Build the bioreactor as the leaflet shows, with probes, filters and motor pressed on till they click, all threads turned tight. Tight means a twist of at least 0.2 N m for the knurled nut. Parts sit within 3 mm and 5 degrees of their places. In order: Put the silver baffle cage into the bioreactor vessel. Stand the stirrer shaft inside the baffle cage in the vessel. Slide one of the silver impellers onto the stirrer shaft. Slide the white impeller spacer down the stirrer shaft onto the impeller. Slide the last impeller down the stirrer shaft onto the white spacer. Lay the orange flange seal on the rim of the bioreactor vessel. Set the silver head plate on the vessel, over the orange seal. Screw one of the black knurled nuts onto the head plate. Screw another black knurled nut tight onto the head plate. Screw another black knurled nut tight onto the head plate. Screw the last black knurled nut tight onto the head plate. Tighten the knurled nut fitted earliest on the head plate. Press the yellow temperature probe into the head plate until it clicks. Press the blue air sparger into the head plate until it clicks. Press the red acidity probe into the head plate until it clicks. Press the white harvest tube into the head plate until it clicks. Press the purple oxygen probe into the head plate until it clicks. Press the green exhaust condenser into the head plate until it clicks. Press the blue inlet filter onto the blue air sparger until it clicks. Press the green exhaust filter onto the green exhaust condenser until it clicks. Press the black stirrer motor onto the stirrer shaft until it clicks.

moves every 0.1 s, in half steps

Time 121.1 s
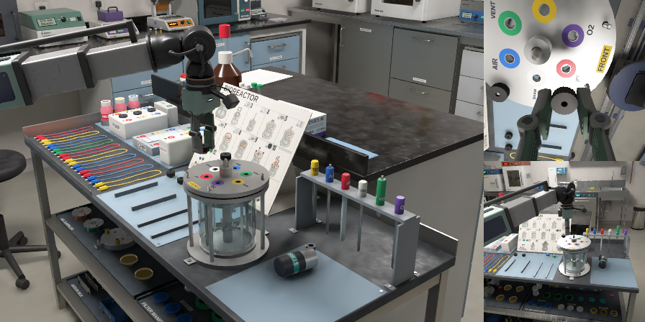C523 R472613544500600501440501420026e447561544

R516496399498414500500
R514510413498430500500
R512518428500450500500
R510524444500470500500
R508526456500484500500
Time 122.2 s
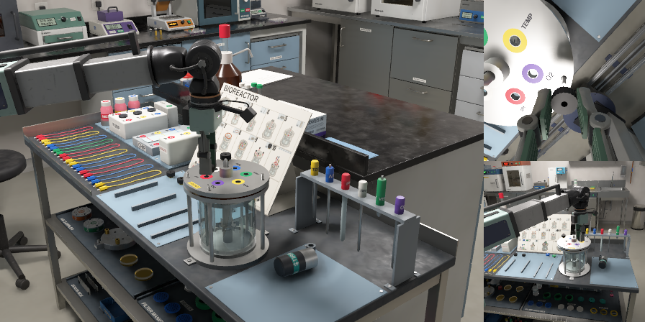C523 R475618526500600500477500403026e451564526

R498522502
R498532502498500498500
R500532500
R500530500
R500526500500500500500
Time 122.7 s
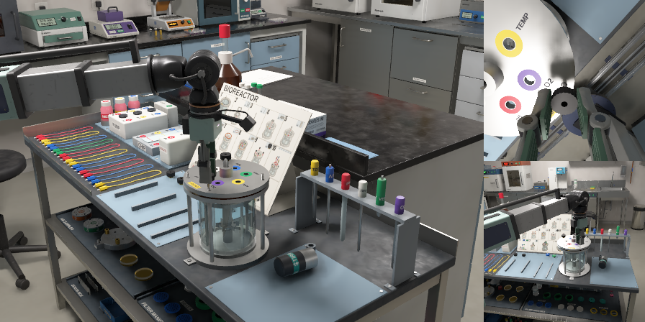C523 R475623526500600500477500403026e450568527

R500524500
R500524500
hold
R500510500
hold
hold
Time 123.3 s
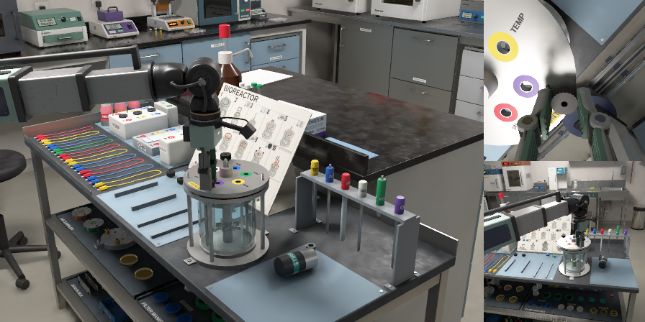C523 R475627526500600500477500403026e450572527

R500502500500544500500
R500502500500588500500
R500502500500624500500
R500502500500638500500
R500502500500642500500
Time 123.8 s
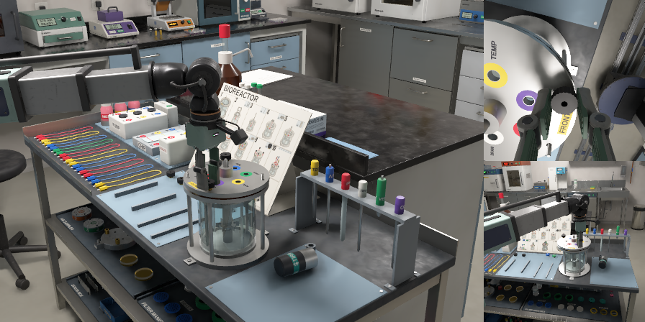C523 R475627526500600500431500428026e450572527

R500502500500644500500
R500502500500644500500
R500502500500644500500
R500502500500644500500
R500502500500644500500
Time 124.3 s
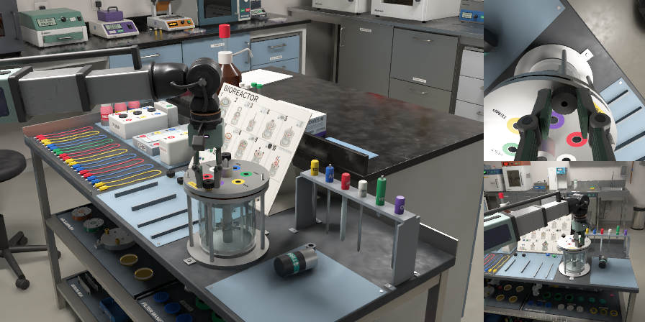C523 R475627526500600500401500516026e450572527

R500502500500644500500
R500502500500644500500
R498502500500644500500
R498502500498646500500
R498502500498646500500
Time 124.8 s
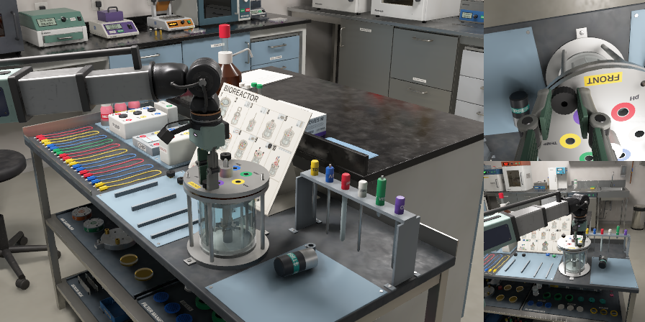C523 R475627526500600500450500586026e450572527

R498502500498644500500
R498502500498644500500
R498502500498644500500
R498502500498644500500
R498502500498644500500
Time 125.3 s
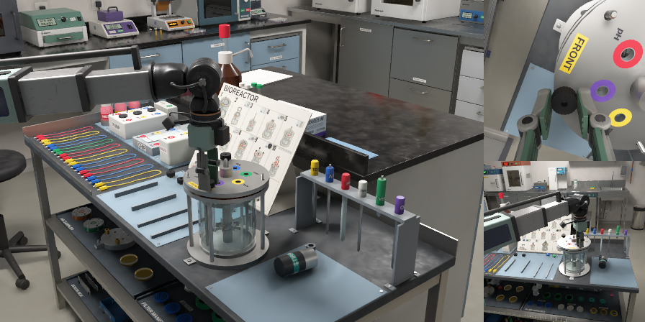C523 R475627526500600500552500585026e450572527

R498502500498644500500
R498502502500644500500
R498502502500644500500
R498502502500644500500
R500502502500644500500
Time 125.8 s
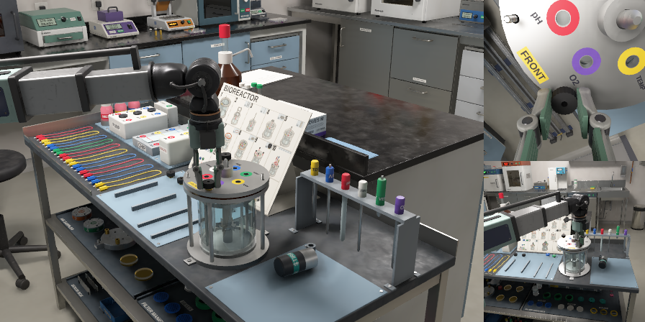C523 R475627526500600500600500504026e450572527

R500502502500646500500
R500502502500646500500
R500502502500644500500
R500502502500644500500
R500502502500636500500
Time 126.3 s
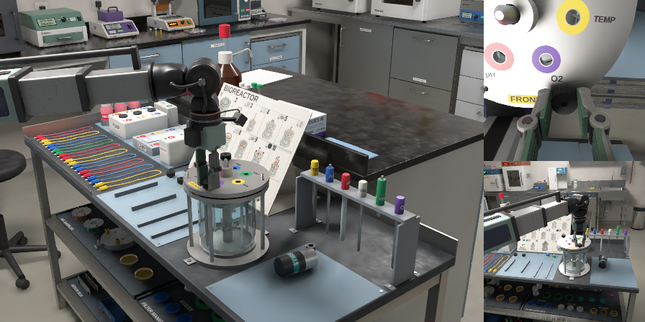C523 R475627526500600500559500419026e450572527

R500502502500600500500
R500502502500558500500
hold
hold
hold
